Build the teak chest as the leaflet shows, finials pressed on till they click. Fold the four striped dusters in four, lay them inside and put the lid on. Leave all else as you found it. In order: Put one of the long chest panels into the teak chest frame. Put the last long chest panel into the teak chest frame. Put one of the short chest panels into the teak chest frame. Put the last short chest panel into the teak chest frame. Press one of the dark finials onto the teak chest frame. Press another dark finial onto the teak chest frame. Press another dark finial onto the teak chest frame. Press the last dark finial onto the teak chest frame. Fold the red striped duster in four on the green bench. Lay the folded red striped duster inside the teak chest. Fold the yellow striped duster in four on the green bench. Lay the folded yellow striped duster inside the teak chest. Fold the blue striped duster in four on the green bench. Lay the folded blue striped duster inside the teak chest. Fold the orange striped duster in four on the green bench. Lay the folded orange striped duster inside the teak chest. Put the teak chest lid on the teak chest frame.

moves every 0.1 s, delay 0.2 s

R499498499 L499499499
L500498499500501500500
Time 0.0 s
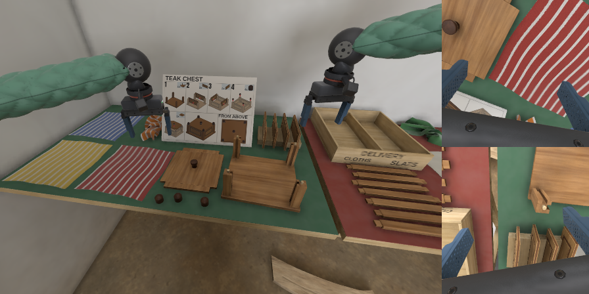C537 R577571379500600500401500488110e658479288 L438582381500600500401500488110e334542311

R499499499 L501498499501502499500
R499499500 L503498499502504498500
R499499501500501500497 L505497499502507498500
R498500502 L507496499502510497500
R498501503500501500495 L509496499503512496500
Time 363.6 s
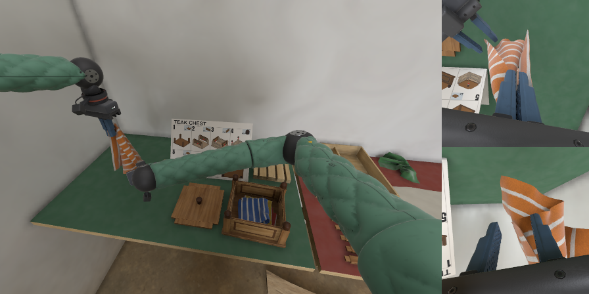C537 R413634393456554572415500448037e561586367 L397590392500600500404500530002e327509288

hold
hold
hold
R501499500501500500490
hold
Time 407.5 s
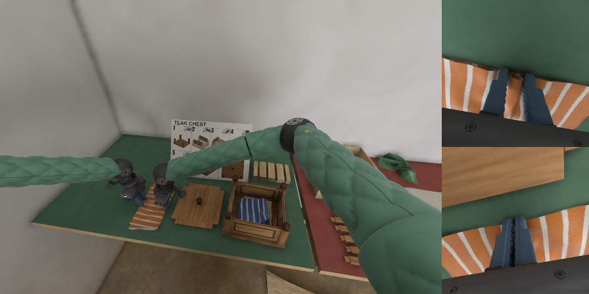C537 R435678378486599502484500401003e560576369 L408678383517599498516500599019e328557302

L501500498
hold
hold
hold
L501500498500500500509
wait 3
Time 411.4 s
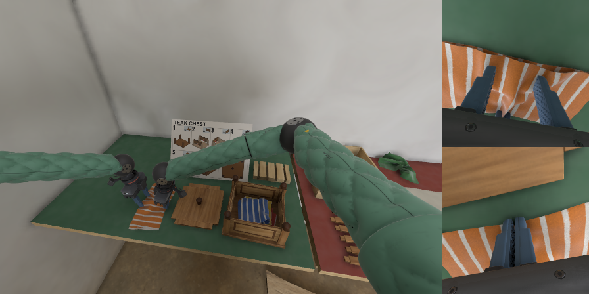C537 R435678378486599502484500401003e560576369 L410673382517599497516500599047e328554301

hold
L500499499501500502500
L500500499501500503500
L500500499501500504500
L500500500501500504500
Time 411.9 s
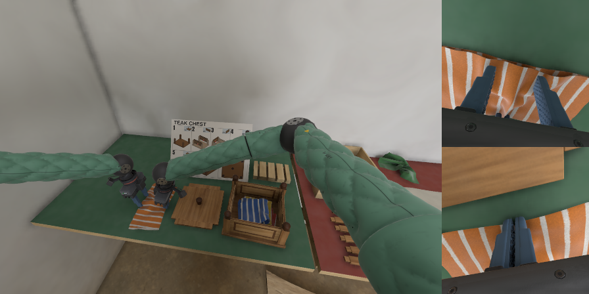C537 R435678378486599502484500401003e560576369 L409673382515599498516500599047e328554302

L500500499501500505500
L499501499500500505500
L499501499500500505500
L500501500501500505500
L500500499501500505500
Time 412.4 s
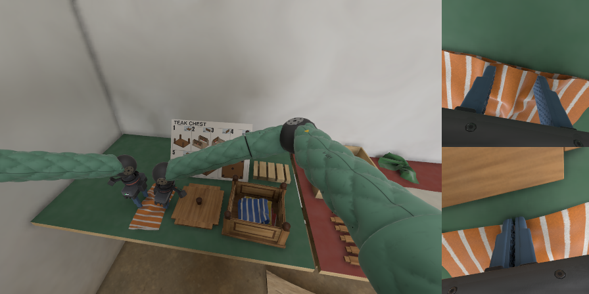C537 R435678378486599502484500401003e560576369 L408674382507600499516500599047e330552304

L499500499501500505500
L499500499501500504500e509500511
L500500499501500504500
L500500500501500504500e507506508
L500501500501500504500e505511506
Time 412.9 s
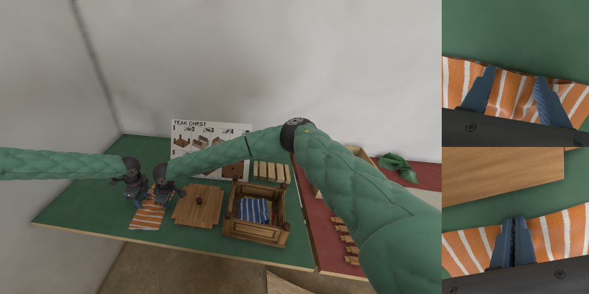C537 R435678378486599502484500401003e560576369 L407676382499600500516500599047e332551307

L500502499e503515503
L501503498500500501500e502515502
L502503498e504512504
L503502499
L504499499
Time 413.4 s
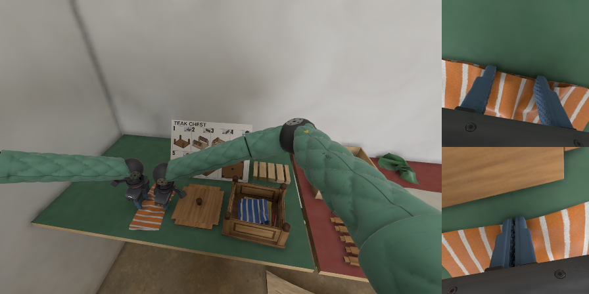C537 R435678378486599502484500401003e560576369 L407678382495600501516500599047e332556307

L506500498
L506499498
L505499499
hold
L502499499
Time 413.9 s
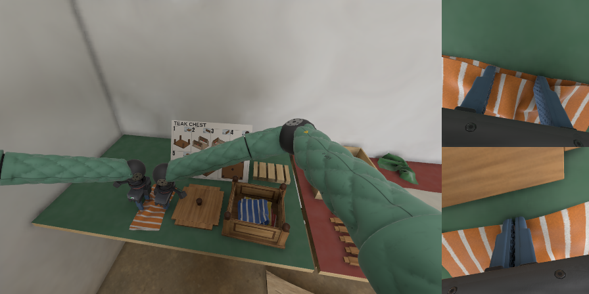C537 R435679378486599502484500401003e560576369 L409679382494600501516500599047e333557308

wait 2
L501499499500500499500
L501499499500500497500
L501499499499500495500
L501499499499500494500
L501500499499500493500
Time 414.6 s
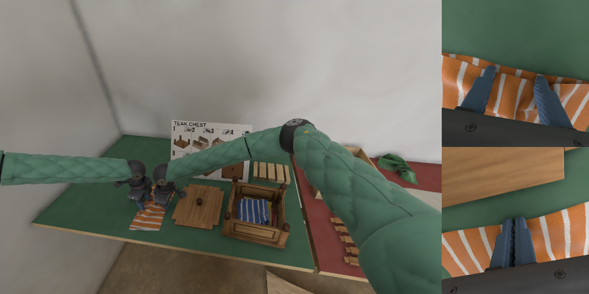C537 R435679378486599502484500401003e559576369 L409679382497600501516500599047e332557307

L501500499499500492500
L501499499499500493500
L501499499499500493500
L501499499499500494500
L500500499500500496500
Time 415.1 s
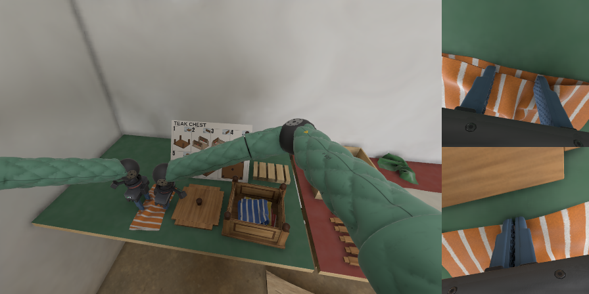C537 R435679378486599502484500401003e560576369 L410679382510599498517500599047e329560302

L500500499
hold
hold
L501500499500500500490
L501500499500500500490
L500500499500500500490
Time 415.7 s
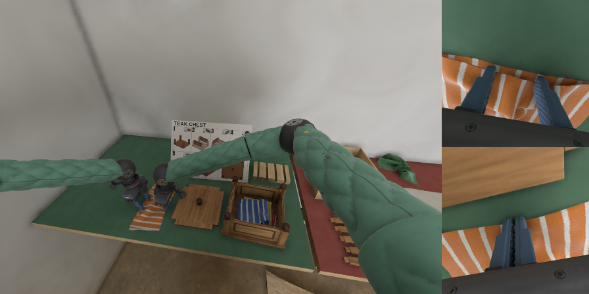C537 R435679378486599502484500401003e560577369 L409679382515599498516500599047e328561301

hold
L501500499500500500495
hold
hold
hold
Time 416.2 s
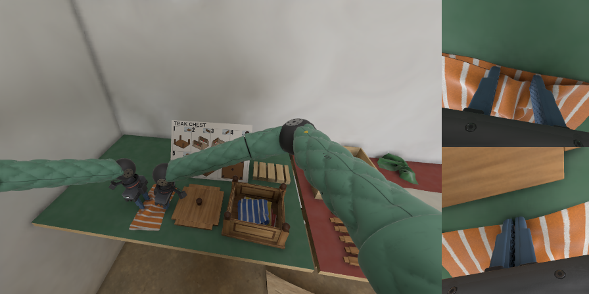C537 R435679378486599502484500401003e560577369 L409679382516599497516500599036e328561301

L501500499501500501492
hold
hold
hold
L501500499500499500493
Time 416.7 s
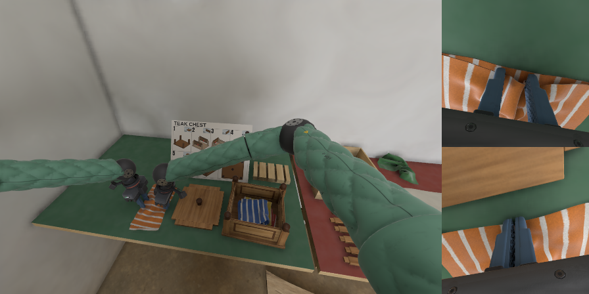C537 R435679378486599502484500401003e560576369 L409679382515599498517499599025e328561301

hold
L501500499500500500500
hold
L501500499500500500493
hold
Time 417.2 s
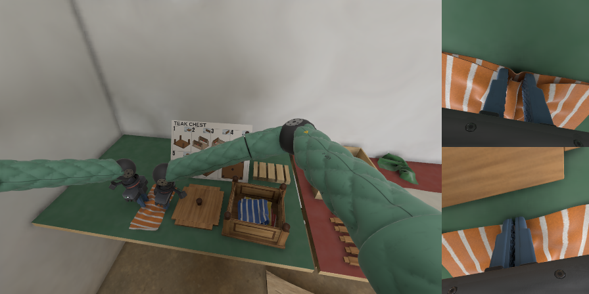C537 R435679378486599502484500401003e560577369 L409679382515599498516500599019e328561301

hold
hold
L501500499500500500495
hold
hold
hold
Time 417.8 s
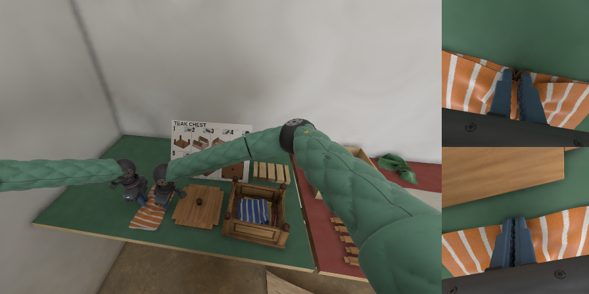C537 R435679378486599502484500401003e560577369 L409679382516599498516500599010e328561301

L501500498500500500495
hold
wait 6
R502496499 L500496499500500501500
R502492499 L500492499e504498506
R501485500 L501486499e503495505
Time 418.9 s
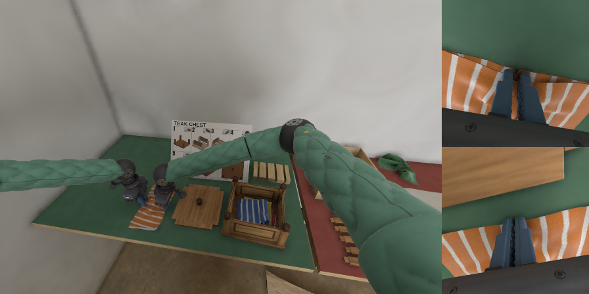C537 R435679378486599502484500401003e560576369 L409679382515599498516500599008e328561301

R501480499 L501480498500500501500
R501477498500500499500 L501477498
R502478498 L501478498500500502500
R501478499499500499500 L501478500
R502478499499500499500e498491501 L501478499500500502500
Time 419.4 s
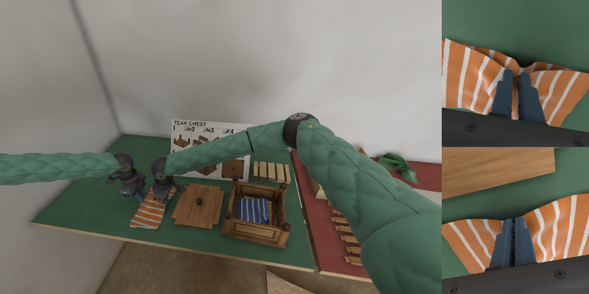C537 R435669378487599502484500401003e562570370 L409669382514599498516500599008e326555299

R503476498e496487502 L502476499
R504473499500500499500e500488501 L503473499500500501500e502489503
R505471498e500489501 L504471498500500501500
R505469499 L505469498
R505471498500500499500 L504471497500500501500
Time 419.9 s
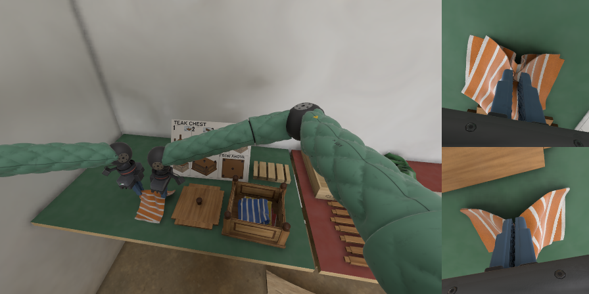C537 R437656377489599502483500401003e563562370 L410656382511599498516500599008e325549297

R505471499 L504470499e502489502
R504473499 L504473499500500501500
R504478498e501493500 L504477499
R503482499e500494500 L504482499
R502488499 L503488499
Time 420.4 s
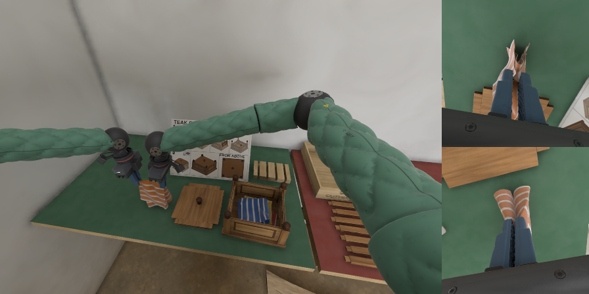C537 R438642377490599501483500401003e567554371 L412641381510599499516500599008e324542296

R502495499
hold
L501498499
hold
hold
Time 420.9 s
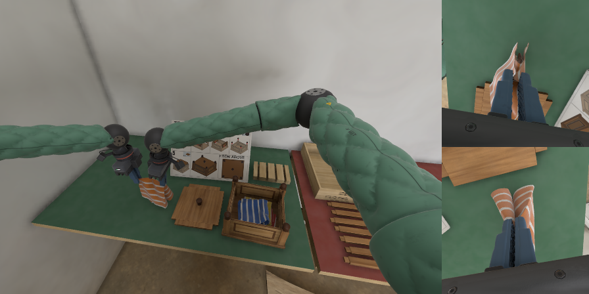C537 R439640377490599501483500401003e567553371 L412640381510599499516500599008e324541295

hold
hold
hold
hold
hold
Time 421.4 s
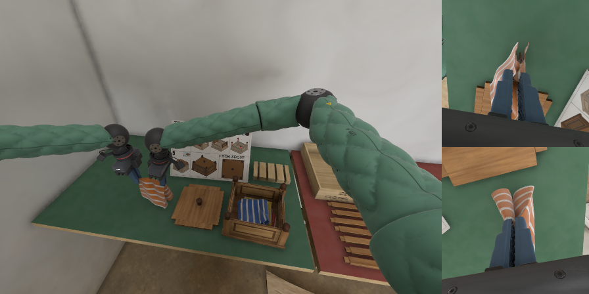C537 R439640377490599501483500401003e567553371 L412639381510599499516500599008e324541295

hold
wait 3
R503495498 L504495499
R506490498 L507491498
R511484498 L510484497
R515478497e510491499 L514478497e504501506
